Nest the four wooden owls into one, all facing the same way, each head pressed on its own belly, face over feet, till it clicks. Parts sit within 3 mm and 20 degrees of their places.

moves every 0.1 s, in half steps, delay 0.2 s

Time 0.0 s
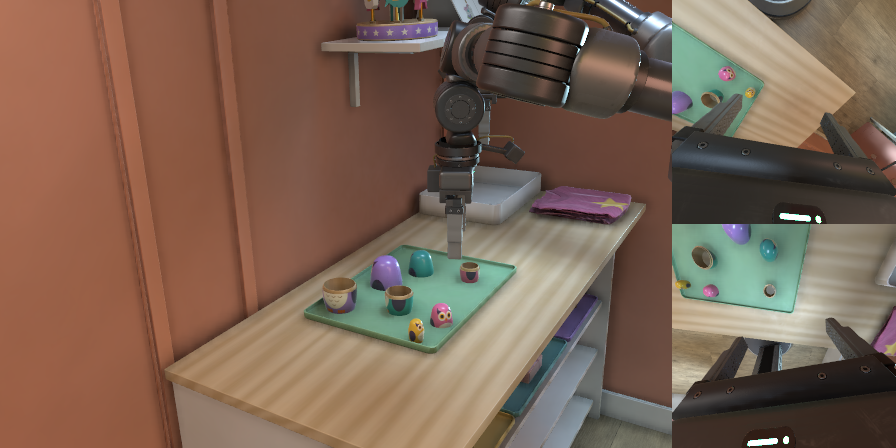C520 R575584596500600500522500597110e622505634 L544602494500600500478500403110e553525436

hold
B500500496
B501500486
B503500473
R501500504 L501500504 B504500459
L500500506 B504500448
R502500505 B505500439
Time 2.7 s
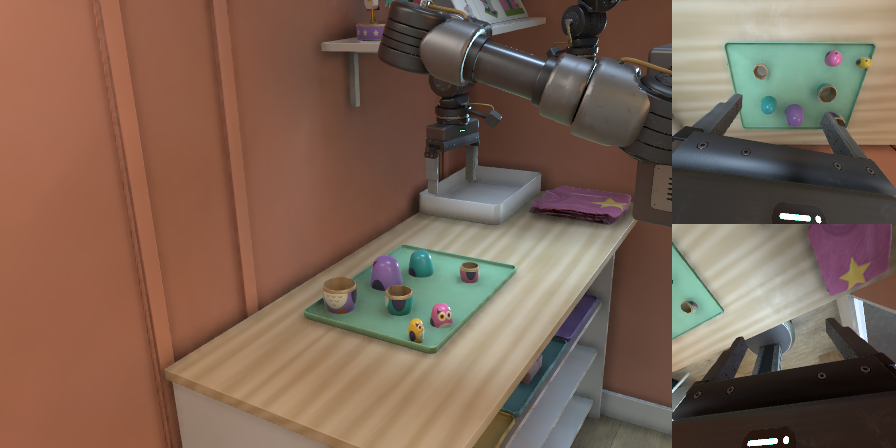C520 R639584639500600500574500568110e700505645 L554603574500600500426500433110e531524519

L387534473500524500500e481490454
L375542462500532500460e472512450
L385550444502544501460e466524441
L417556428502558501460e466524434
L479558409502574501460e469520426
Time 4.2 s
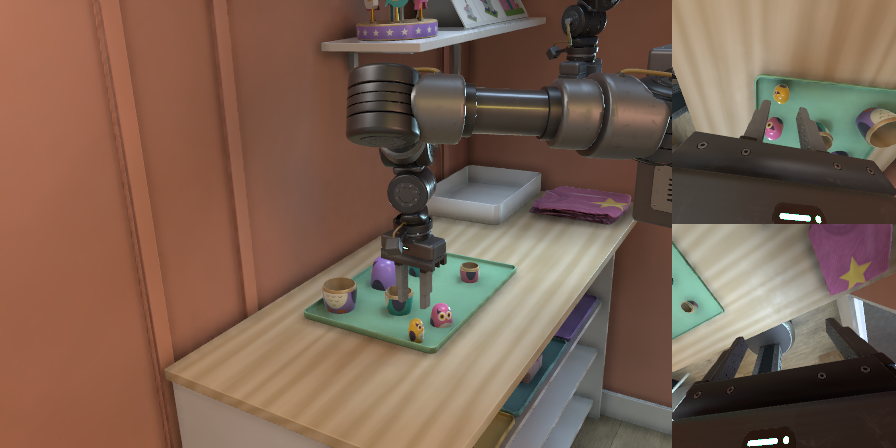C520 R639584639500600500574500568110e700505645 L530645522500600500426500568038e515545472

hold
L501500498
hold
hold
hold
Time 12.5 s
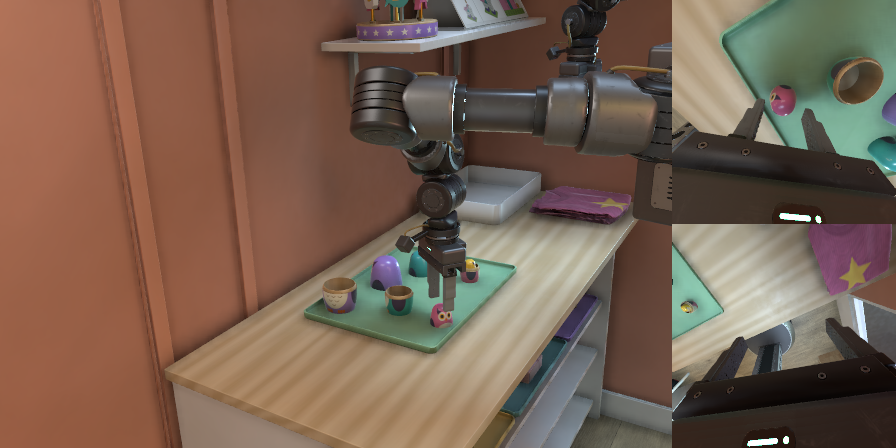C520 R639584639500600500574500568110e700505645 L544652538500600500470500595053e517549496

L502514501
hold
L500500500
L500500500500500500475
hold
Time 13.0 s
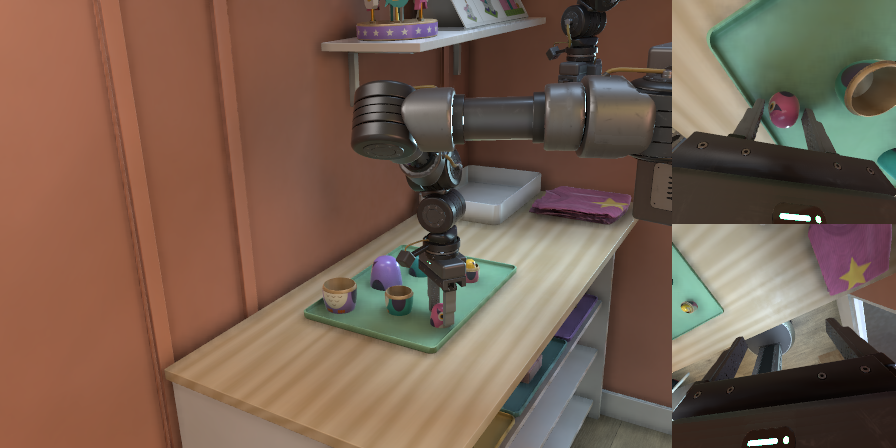C520 R639584639500600500574500568110e700505645 L544658538500600500470500595053e517552497

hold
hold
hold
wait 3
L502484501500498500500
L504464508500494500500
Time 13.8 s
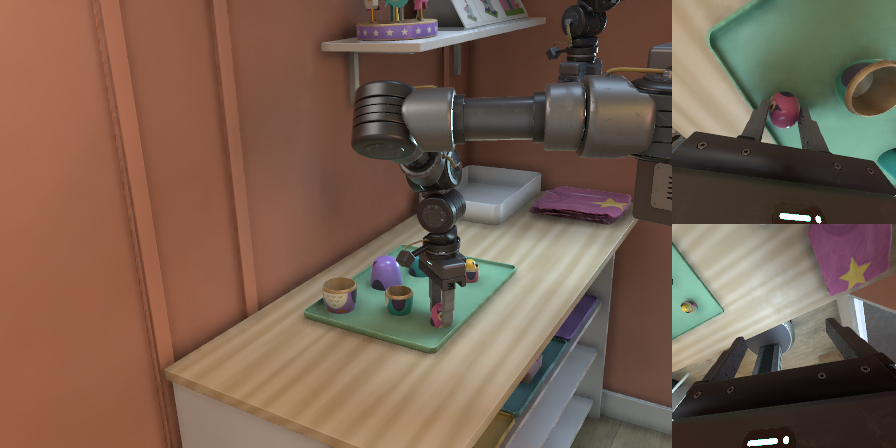C520 R639584639500600500574500568110e700505645 L544658538500600500470500595041e517552497

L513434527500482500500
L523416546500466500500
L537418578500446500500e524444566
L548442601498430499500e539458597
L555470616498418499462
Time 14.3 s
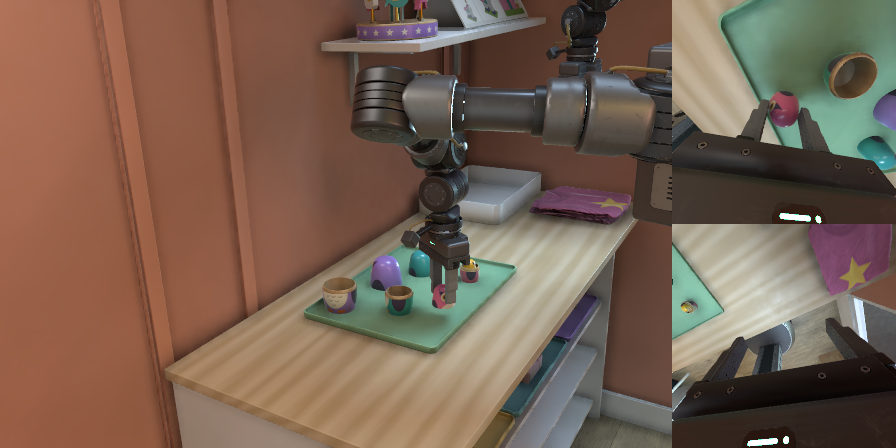C520 R639584639500600500574500568110e700505645 L546646543500600501459499591042e518545499

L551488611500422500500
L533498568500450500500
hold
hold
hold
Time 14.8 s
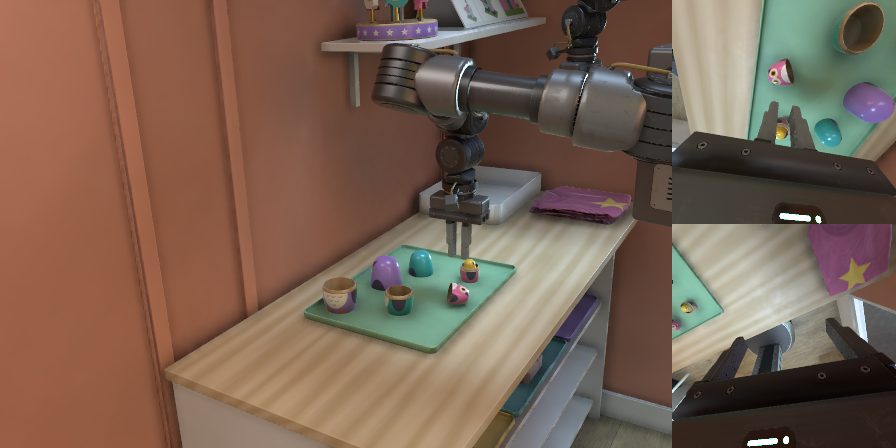C520 R639584640500600500574500568110e700505645 L558638567500600500415500553010e528541522

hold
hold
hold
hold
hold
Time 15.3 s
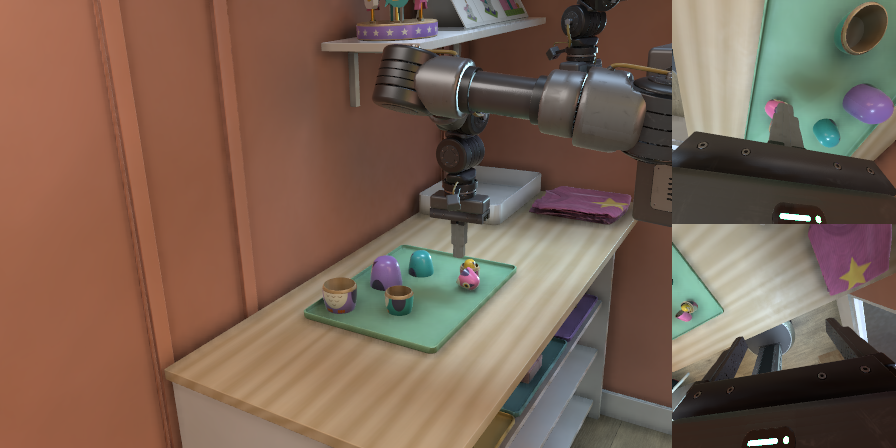C520 R639584639500600500574500568110e700505645 L558638567500600500415500552000e528541522

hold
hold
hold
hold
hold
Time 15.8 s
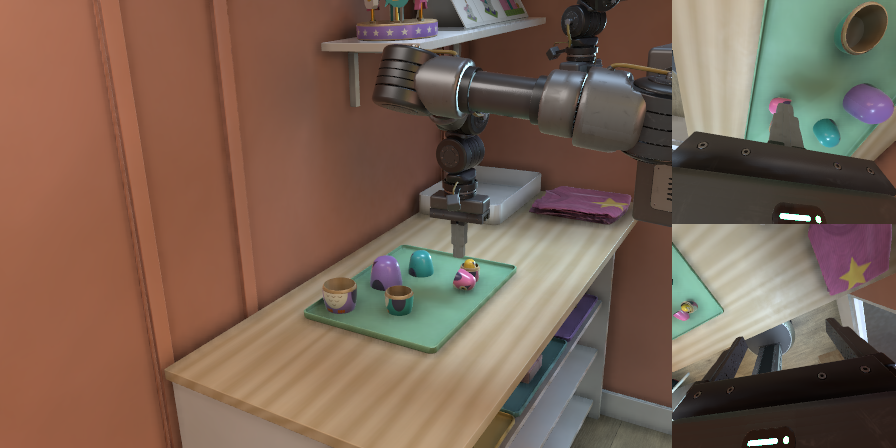C520 R639584639500600500574500568110e700505645 L558638567500600500415500552000e528541522

L500500500500504503540
L500502500501510506540
L502504501502522511540
L503508500502534518540
L504510501502546524532
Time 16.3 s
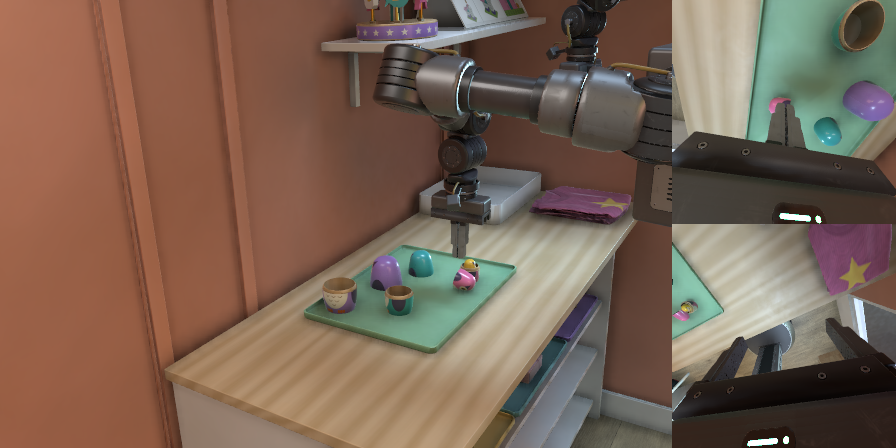C520 R639584639500600500574500568110e700505645 L558639567496600501419496558016e529541523

L504510501502554528500
L503512502502560531500
L505512504504564532500e533498543
L505512504504564532500e532500541
L506510505504562532500
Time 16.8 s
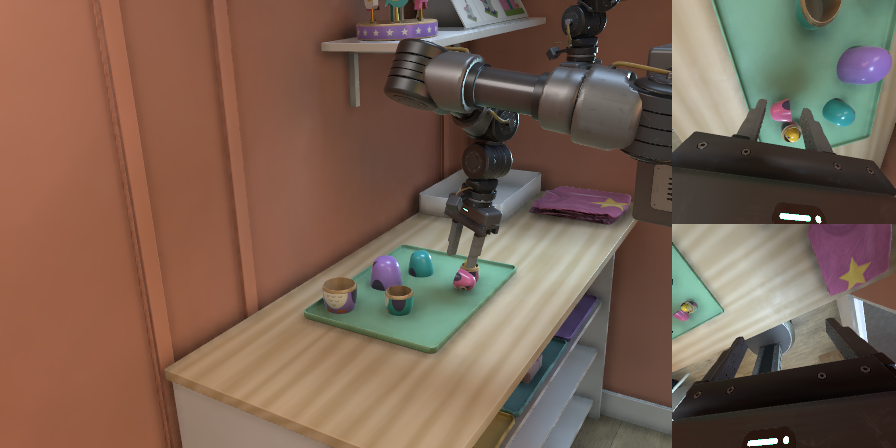C520 R639584639500600500574500568110e700505645 L559642567474596510457479588048e535540533

L506512505504562532500
L509510504504564532500
L509512504504564532500
L511510505504562532500
L511510505504560532500e532528531
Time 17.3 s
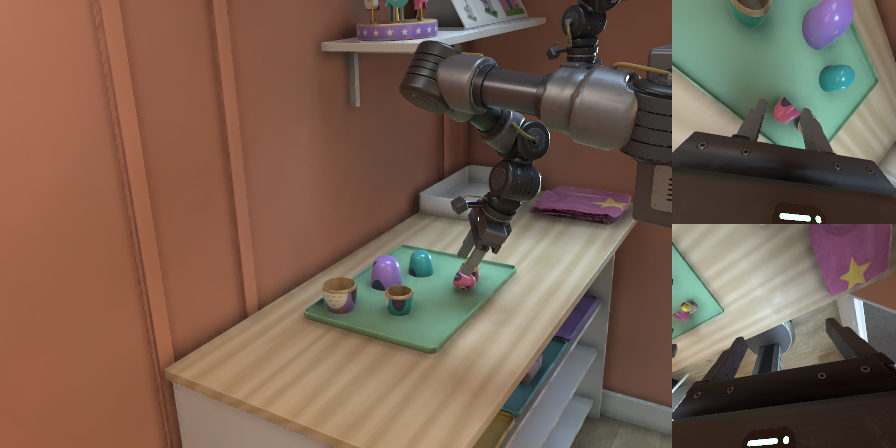C520 R639584639500600500574500568110e700505645 L561644569460586532517473595048e543544542

L511510505503560530500e539510538
L511508505503552527500
L508506503502542521500
L505504504502528514500
L503504500501518508500
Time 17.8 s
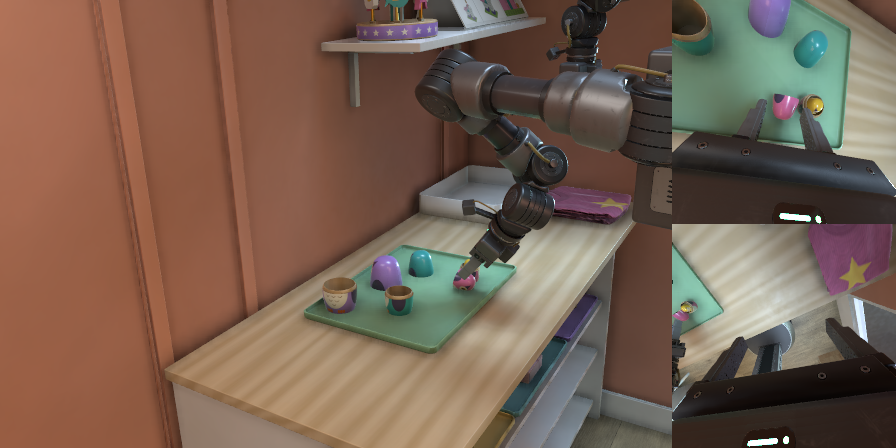C520 R639584640500600500574500568110e700505644 L563647570461575553564480575048e550549549

L503502500501508506500
hold
hold
hold
hold
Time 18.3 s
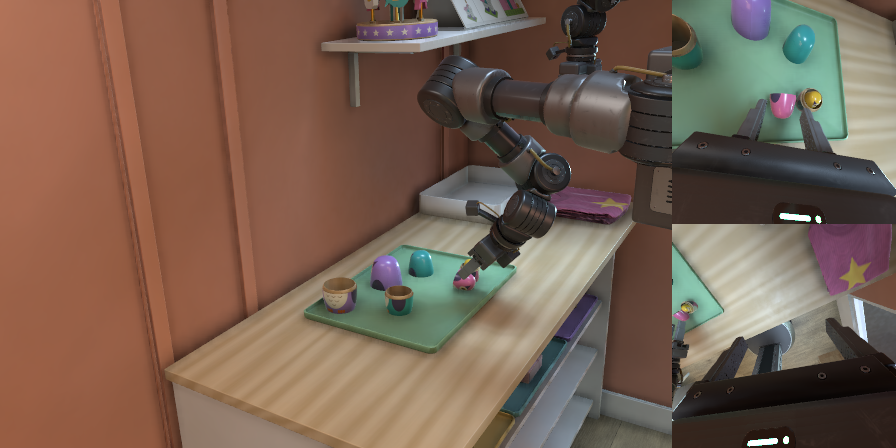C520 R640584640500600500574500568110e700505644 L564647570462573557570483569048e551551550

hold
L498504503
L496510505
L493518507
L490526510e456528461
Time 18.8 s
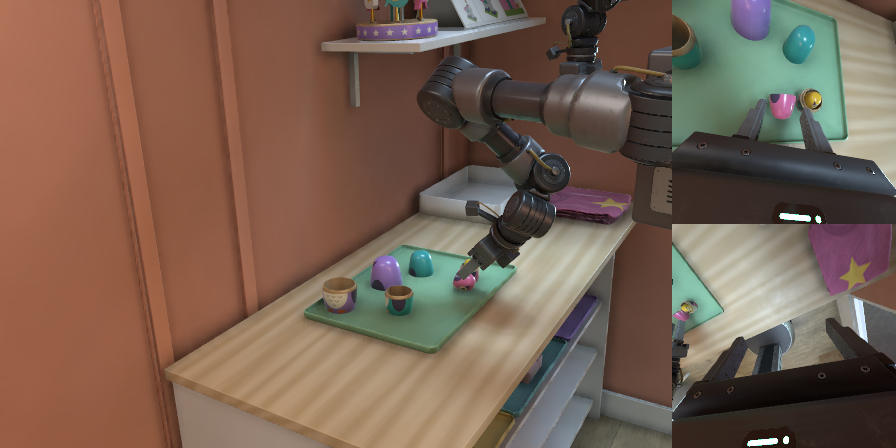C520 R639584639500600500574500568110e700505644 L564648571462573557570483569048e550552548

L491530513501498498500e447542450
L491528513e448546445
L493522510e462538453
L495514506500500500500e473526469
L499506502e486514482
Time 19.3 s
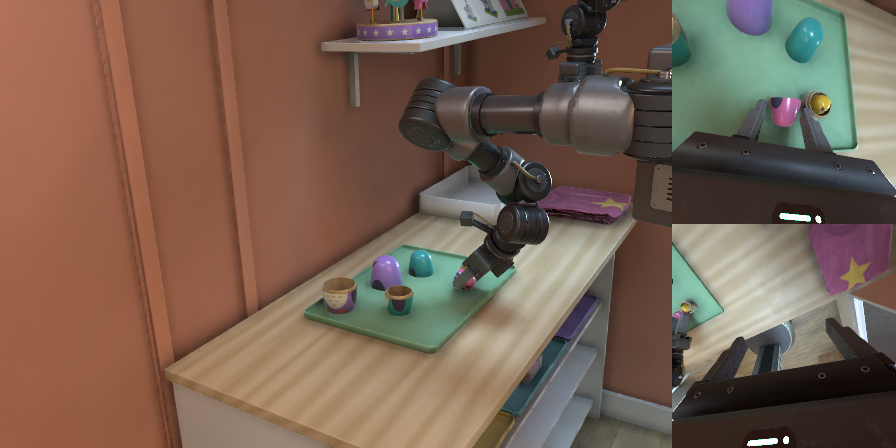C520 R639584639500600500574500568110e700505645 L561654573461573556569483570048e541559540

hold
hold
L500500500500500500481
hold
hold
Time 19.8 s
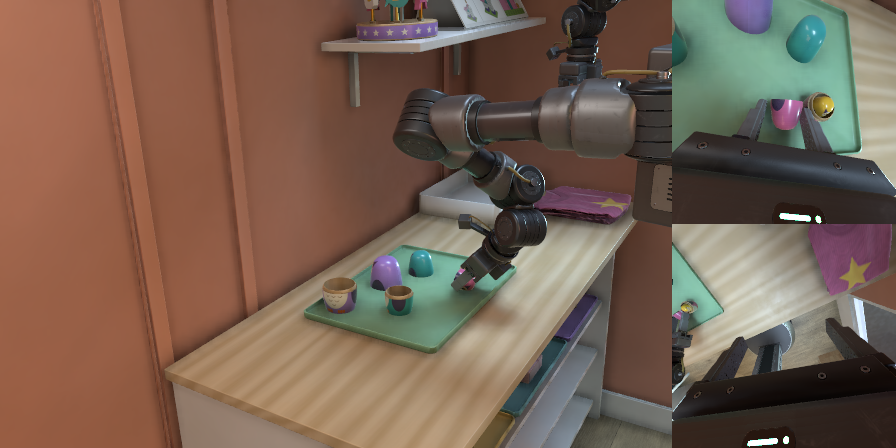C520 R639584639500600500574500568110e700505645 L561655574461573556569483570048e537563536

hold
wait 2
L500494497500498497500e497498493
L498490496498496496500e491500489
L495482494495490489500e483494476
L494480491493484483500e477482474
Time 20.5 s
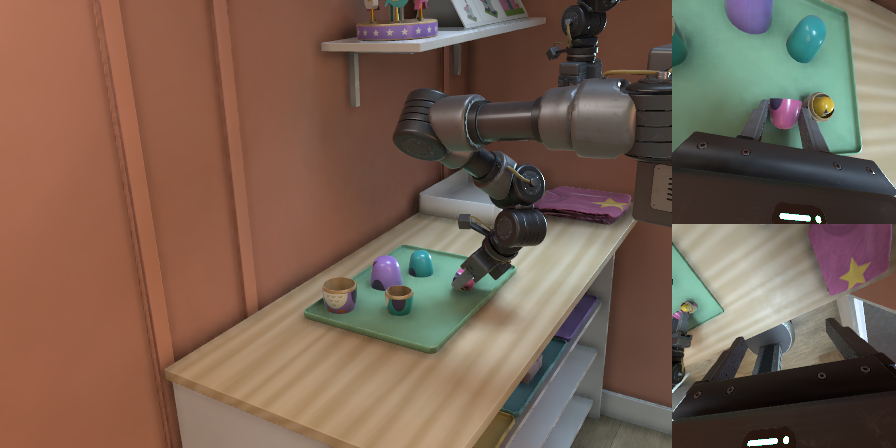C520 R639584639500600500574500568110e700505645 L561655574462574556569482571042e537562535

L492478487490474473500e467474464
L491482486487468463500e465468450
L491488486488460455500e458472438
L492494487489458450500e456480431
L493494490489456447500e459486431
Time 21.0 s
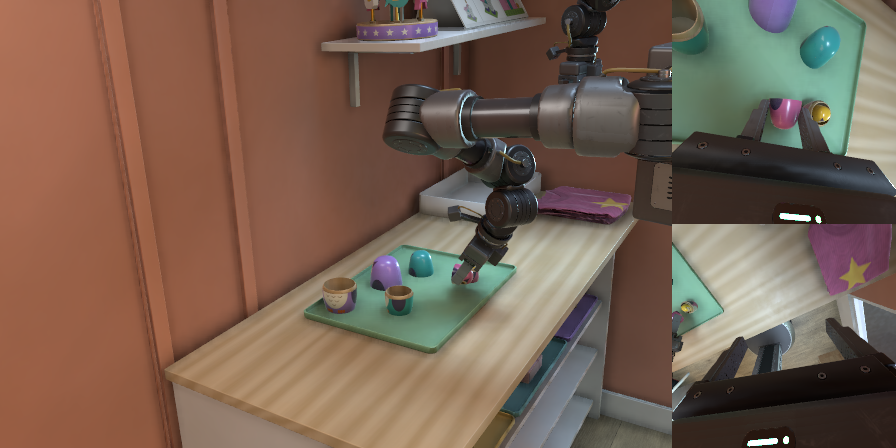C520 R639584639500600500574500568110e700505645 L559650571469585542548476584042e529557524

L493494490490456446500e464492427
L495496489491456447500
L495496489494458447500
L497500490500458448500
L497502490509458450500
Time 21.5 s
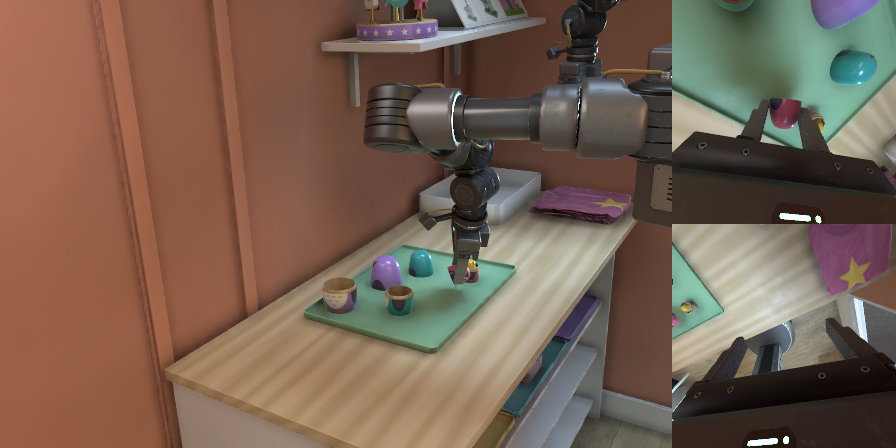C520 R639584639500600500574500568110e700505645 L557649569494596528505472596042e522555511

L499504492518456451500
L499506492523456450500
L496506492525456451500
L496508492527456453500e502554391
L496506492527456453500e509550398
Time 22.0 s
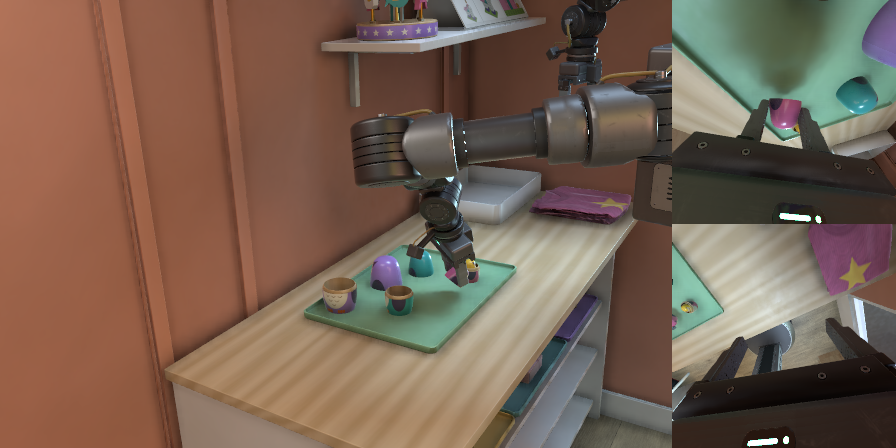C520 R639584639500600500574500568110e700505645 L557650566526587543454472584042e516567481

L494506491525456454500e515550407
L493510493524462460500e518548427
L495518494518470468500
L498522496512480479500
L498524499507488487500
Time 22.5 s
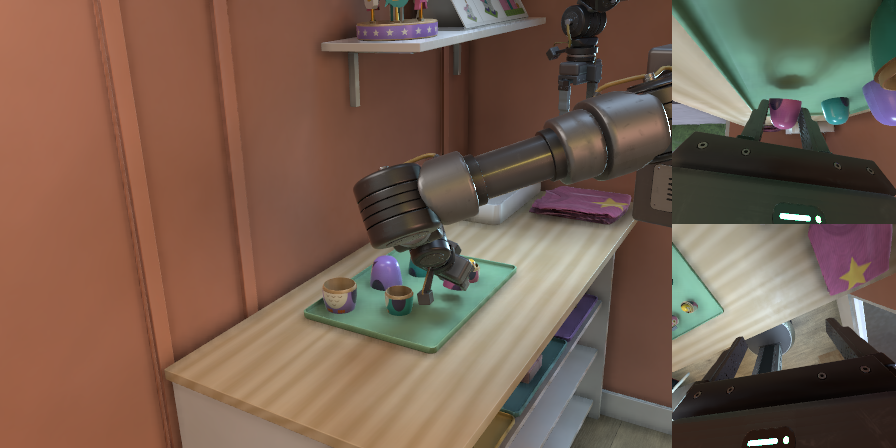C520 R639584639500600500574500568110e700505645 L555652564534563569419482556042e519579461

L502516501504496495500
L502510501501500498516
hold
L501502498
hold
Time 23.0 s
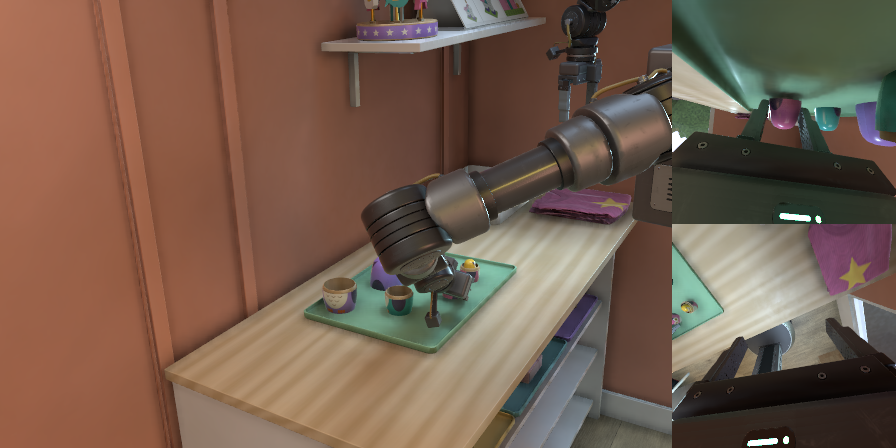C520 R639584639500600500574500568110e700505645 L555656564534557575414486550048e521582460

hold
hold
L500494497
L497488493
L494480488499500502500
L492472484496500502500
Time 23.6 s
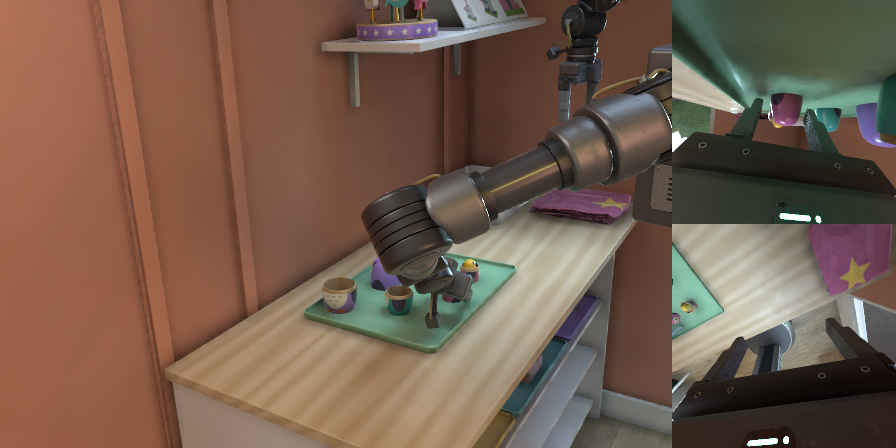C520 R639584639500600500574500568110e700505645 L555656564534557574414486550058e520582459

L492470484486500505500
L495472486476500510500
L501482498463500518500
L504494508452500522500
L505500514442500525500e481446636
